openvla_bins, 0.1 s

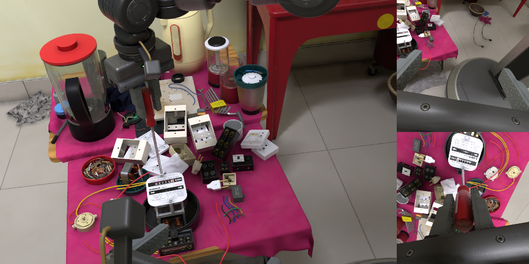R -94 -47 842, 9 75 66, -79 45 -41, 23. L 14 120 439, 43 -17 89, 90 18 -40, 110. Camera 808, -9 -75 -66

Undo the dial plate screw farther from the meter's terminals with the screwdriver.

128 129 130 128 128 128 0 128 128 128 128 128 128 255
